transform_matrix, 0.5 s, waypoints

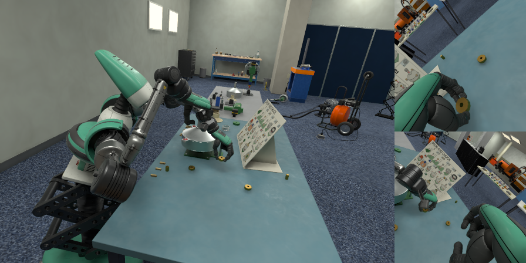R 421 -307 315, 14 13 -98, 97 19 16, 15, tips 17 26 106, 17 68 107, 7 43 74, -10 40 66, -21 39 59. L 593 -141 82, 0 0 -100, -90 43 0, 22, tips 15 -28 124, 24 -65 125, 7 -66 125, -10 -40 59, -21 -40 53. Base. Camera 218 -1064 598, 24 90 -37, 97 -22 8
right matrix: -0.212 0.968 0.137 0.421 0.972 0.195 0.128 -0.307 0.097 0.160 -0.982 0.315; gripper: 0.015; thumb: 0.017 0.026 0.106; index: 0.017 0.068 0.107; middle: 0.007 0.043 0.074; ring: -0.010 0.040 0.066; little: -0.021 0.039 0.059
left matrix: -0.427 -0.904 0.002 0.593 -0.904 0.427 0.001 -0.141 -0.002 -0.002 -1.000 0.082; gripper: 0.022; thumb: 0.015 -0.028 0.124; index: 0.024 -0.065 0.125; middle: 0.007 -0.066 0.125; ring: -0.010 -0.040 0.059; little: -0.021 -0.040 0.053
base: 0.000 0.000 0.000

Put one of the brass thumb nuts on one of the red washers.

right matrix: -0.212 0.968 0.138 0.421 0.973 0.195 0.127 -0.306 0.096 0.161 -0.982 0.316; thumb: 0.017 0.025 0.107; index: 0.017 0.068 0.108; middle: 0.007 0.043 0.075; ring: -0.010 0.040 0.065
left matrix: -0.498 -0.867 -0.001 0.527 -0.867 0.498 -0.002 -0.073 0.003 0.000 -1.000 0.153; gripper: 0.007; thumb: 0.017 -0.043 0.120; index: 0.022 -0.057 0.123; middle: 0.006 -0.059 0.122; ring: -0.010 -0.041 0.057; little: -0.022 -0.042 0.051
